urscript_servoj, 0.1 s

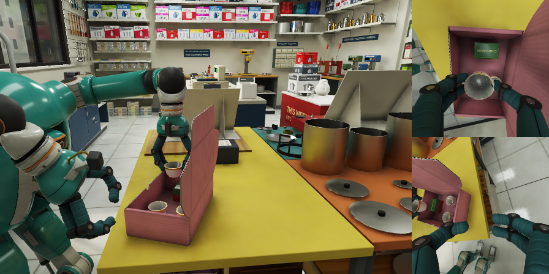R joints 68 91 -34 111 -78 61 -57, 535 -265 984, 39 43 -81, 19 -90 -39, 36, tips 0 -27 129, 12 26 130, -12 26 131. L joints 116 39 -74 77 -82 94 64, 546 25 961, -1 1 -100, 100 -1 -1, 41, tips 0 29 146, 12 -29 147, -12 -30 147. Torso joints 415. Base. Camera 799 -637 1254, -23 93 -29, 97 24 0
servoj([1.1930, 1.5843, -0.5938, 1.9445, -1.3646, 1.0694, -0.9891]) # right
rq_move(182) # right
set_thumb([0.000, -0.027, 0.129]) # right
set_index([0.012, 0.026, 0.130]) # right
set_middle([-0.012, 0.026, 0.131]) # right
servoj([2.0284, 0.6730, -1.2887, 1.3501, -1.4368, 1.6492, 1.1197]) # left
rq_move(172) # left
set_thumb([0.000, 0.029, 0.146]) # left
set_index([0.012, -0.029, 0.147]) # left
set_middle([-0.012, -0.030, 0.147]) # left
set_torso([0.415])
set_base([0.000, 0.000, 0.0000])

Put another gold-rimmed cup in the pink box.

servoj([1.1915, 1.5849, -0.5934, 1.9446, -1.3635, 1.0677, -0.9901]) # right
set_thumb([0.000, -0.027, 0.130]) # right
set_index([0.012, 0.025, 0.130]) # right
set_middle([-0.012, 0.026, 0.130]) # right
servoj([2.0665, 0.5178, -1.2961, 1.1908, -1.4475, 1.6459, 1.1198]) # left
rq_move(202) # left
set_thumb([0.000, 0.024, 0.144]) # left
set_index([0.012, -0.025, 0.146]) # left
set_middle([-0.012, -0.025, 0.146]) # left
set_base([0.000, 0.000, 0.0001])
